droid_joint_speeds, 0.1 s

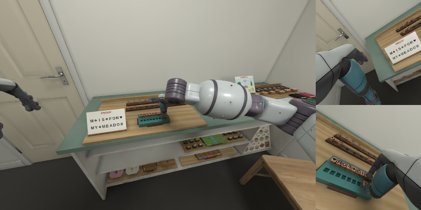R joints 113 54 -75 122 42 -85 75, 757 -193 883, 15 -1 -99, 97 -16 15, 12, tips 21 35 153, 23 80 155, 9 54 83. L joints 103 69 -36 126 73 -97 47, 636 333 1045, 0 0 -100, -100 0 0, 119, tips 22 14 152, 30 -130 154, 6 -130 154. Torso joints 280. Base. Head -16 31. Camera 264 -24 1252, 82 -23 -52, -27 -96 0

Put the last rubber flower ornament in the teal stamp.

[0.13, -0.33, -0.03, -0.42, 0.08, 0.01, -0.10, 0.89, 0.000, 0.000, 0.000, 0.000, 0.000, 0.000, 0.000, 0.003, 0.029, 0.02, -0.01, 0.00, 0.00, 0.01, -0.02, 0.00, 0.00, 0.000, 0.000, 0.000, 0.000, 0.000, 0.000, 0.000, 0.000, 0.000, -0.007, 0.000, 0.000, 0.00, 0.00, 0.00]
